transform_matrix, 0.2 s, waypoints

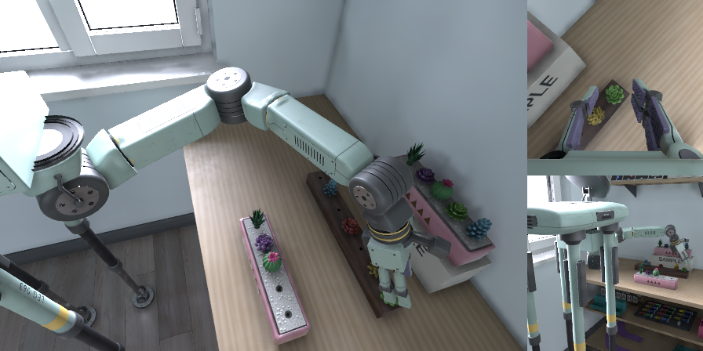R 788 -335 880, 30 -39 -87, -78 -62 1, 55. Base. Camera 447 -439 1423, 24 61 -75, 95 -32 4
matrix: 0.549 -0.781 0.298 0.788 -0.679 -0.625 -0.387 -0.335 0.488 0.010 -0.873 0.880; gripper: 0.055
base: 0.000 0.000 0.000

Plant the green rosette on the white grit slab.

matrix: 0.547 -0.780 0.305 0.790 -0.676 -0.626 -0.388 -0.336 0.494 0.005 -0.870 0.872
